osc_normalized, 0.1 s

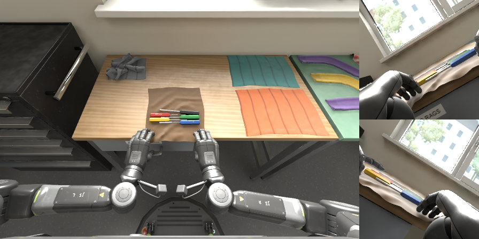R 369 -65 767, 66 15 -74, 75 0 67, 63, tips 15 8 124, 21 85 126, 4 87 125, -12 86 121, -27 83 111. L 371 110 769, 66 -16 -74, -75 0 -67, 58, tips 15 -11 124, 21 -83 125, 4 -85 125, -12 -84 121, -28 -85 109. Base. Head 0 52. Camera 98 0 1337, 56 0 -83, 0 -100 0

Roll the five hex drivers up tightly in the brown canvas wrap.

[0.010, -0.004, 0.000, -0.001, -0.050, -0.001, -0.15, 0.000, 0.006, 0.000, 0.000, -0.008, 0.000, 0.000, -0.010, 0.000, 0.000, -0.011, 0.000, 0.000, 0.000, 0.000, 0.007, 0.001, -0.001, -0.002, -0.050, 0.000, -0.06, 0.000, -0.007, 0.000, 0.000, 0.000, 0.000, 0.000, 0.008, 0.000, 0.000, 0.000, 0.000, 0.000, 0.000, 0.000, 0.000, 0.000, 0.000, 0.000, 0.000]
